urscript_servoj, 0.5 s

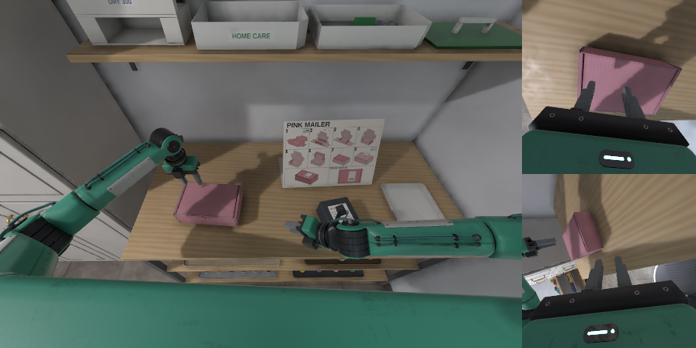R joints 57 54 -107 131 5 -36 134, 397 -86 152, 41 62 -67, -20 -66 -72, 22. L joints 38 44 -45 97 61 -92 35, 572 288 146, -1 -11 -99, -3 -99 11, 49. Torso joints 815. Base. Head 2 52. Camera 129 3 778, 61 2 -79, 4 -100 0
servoj([1.0015, 0.9444, -1.8701, 2.2884, 0.0919, -0.6350, 2.3365]) # right
rq_move(204) # right
servoj([0.6572, 0.7670, -0.7940, 1.6873, 1.0633, -1.6090, 0.6159]) # left
rq_move(142) # left
set_torso([0.815])
set_base([0.000, 0.000, 0.0000])
set_head([0.0378, 0.9090])

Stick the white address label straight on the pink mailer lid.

servoj([0.6002, 1.2136, -1.5421, 2.1930, -0.3810, -0.1694, 2.6930]) # right
rq_move(190) # right
servoj([0.7540, 0.7088, -0.8474, 1.7333, 0.9984, -1.7579, 0.7176]) # left
rq_move(195) # left
set_base([0.000, 0.000, 0.0006])
set_head([0.0394, 0.9080])
